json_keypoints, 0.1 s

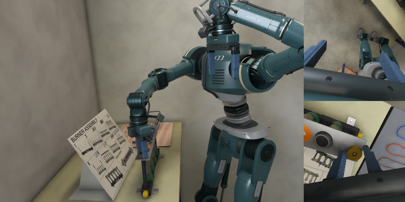R 527 115 174, 0 0 -100, -7 100 0, 36. L 289 308 475, 1 0 -100, 0 -100 0, 110. Base. Camera 842 1045 615, -36 -90 -24, -92 39 -8
{"right": {"points": [527.8, 114.9, 294.0, 529.3, 87.0, 174.0, 525.6, 143.3, 174.1]}, "left": {"points": [288.8, 307.7, 594.8, 289.6, 243.1, 474.6, 289.3, 373.1, 475.0]}, "base": [0.0, 0.0, 0.000]}

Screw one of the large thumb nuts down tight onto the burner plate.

{"right": {"points": [527.9, 115.2, 294.0, 541.2, 90.6, 174.0, 513.6, 139.8, 174.1]}, "left": {"points": [289.1, 307.5, 594.9, 289.9, 242.9, 474.7, 289.6, 372.9, 475.1]}}
